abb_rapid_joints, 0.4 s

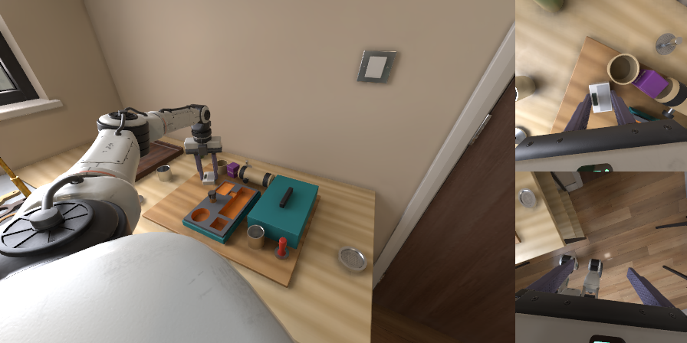R joints 114 45 -87 122 -64 98 -101, 336 -160 1002, 0 0 -100, 0 -100 0, 128. L joints 82 80 -96 44 99 -80 25, 352 733 793, 0 0 -100, 87 -49 0, 45. Torso joints 289. Base. Head 54 34. Camera 122 72 1276, 48 67 -57, 81 -58 0
T_ROB_R: MoveAbsJ [114.5,45.1,-86.9,121.7,-64.3,97.9,-101.1], vmax, fine, tool0;
T_ROB_R: g_MoveTo 128.0;
T_ROB_L: MoveAbsJ [82.3,79.5,-95.5,44.0,98.6,-79.9,24.6], vmax, fine, tool0;
T_ROB_L: g_MoveTo 45.0;
Set_torso [288.8];
Set_base [0.0,0.0,0.0];
Set_head [54.3,34.4];

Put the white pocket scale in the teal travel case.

T_ROB_L: MoveAbsJ [88.3,84.4,-92.1,56.2,91.9,-86.7,22.5], vmax, fine, tool0;
T_ROB_L: g_MoveTo 37.2;
Set_head [54.1,34.5];
